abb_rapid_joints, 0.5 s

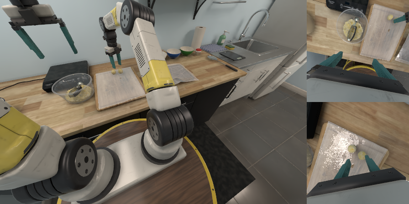R joints -1 49 13 60 -18 71 -22, 751 -83 101, 5 4 -100, 60 -80 0, 54. L joints -11 5 -2 91 -9 86 10, 500 148 323, 0 0 -100, 0 -100 0, 110. Camera -63 -32 496, 62 -28 -73, -41 -91 0
T_ROB_R: MoveAbsJ [-1.5,48.5,12.9,60.1,-17.8,71.0,-21.7], vmax, fine, tool0;
T_ROB_R: g_MoveTo 53.7;
T_ROB_L: MoveAbsJ [-11.0,4.9,-1.5,91.1,-9.0,85.5,10.3], vmax, fine, tool0;
T_ROB_L: g_MoveTo 110.0;

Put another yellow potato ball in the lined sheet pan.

T_ROB_R: MoveAbsJ [-5.0,53.8,13.0,52.6,-18.4,73.2,-21.6], vmax, fine, tool0;
T_ROB_L: MoveAbsJ [-11.0,4.9,-1.5,91.0,-9.0,85.6,10.3], vmax, fine, tool0;
